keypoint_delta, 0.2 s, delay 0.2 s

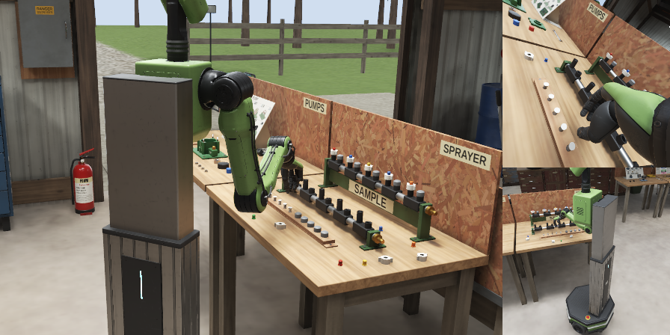R 157 642 2053, 5 100 6, 52 -7 85, 21, tips 15 29 125, 24 65 125, 6 64 125, -10 40 66. Base. Camera 743, 0 27 96, 100 -2 0

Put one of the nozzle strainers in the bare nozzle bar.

R486542518491498486488503489t500500500i500500500m500500500r500500500 B500500500
